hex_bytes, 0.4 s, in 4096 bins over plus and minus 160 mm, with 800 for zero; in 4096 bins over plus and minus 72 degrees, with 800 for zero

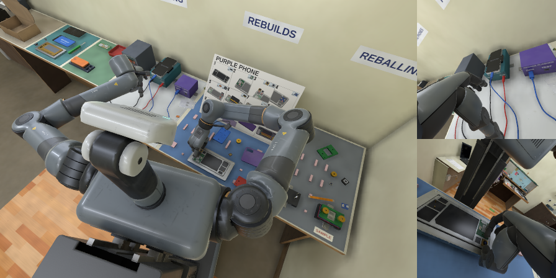R -32 829 445, 0 100 -1, -65 0 -76, 7, tips 17 29 108, 25 61 109, 6 44 66, -13 42 58. L -316 701 734, 0 100 -1, 9 -1 -100, 96, tips 17 13 122, 29 -106 123, 6 -107 125, -18 -107 121. Base. Camera 843, 1 85 52, 100 -1 0

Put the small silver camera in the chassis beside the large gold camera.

94F7676C97FB7F37639927FF6F189581892589B8007F28638017E7867800800800800800800000800800800800800800800800800800800800800800800
